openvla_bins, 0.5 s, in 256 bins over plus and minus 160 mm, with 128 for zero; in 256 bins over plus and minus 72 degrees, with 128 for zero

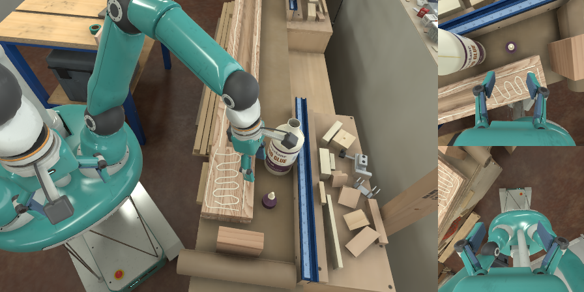R -244 82 446, -3 58 82, -78 49 -38, 96. L 90 49 661, 22 65 72, -47 72 -51, 62. Camera 724, 3 -58 -82

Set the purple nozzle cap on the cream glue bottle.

128 128 128 128 128 128 255 162 166 152 125 127 119 164
